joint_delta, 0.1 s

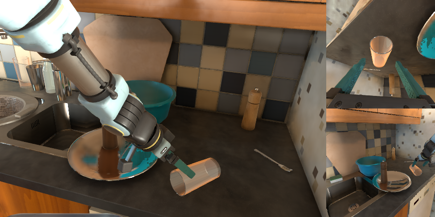R joints 79 4 14 139 -98 14 113, 302 -572 101, 5 -65 -76, 100 7 0, 80. Torso joints 631. Camera -104 -271 504, 77 -46 -44, -49 -87 5

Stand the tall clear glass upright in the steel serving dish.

R507531502492410508583500
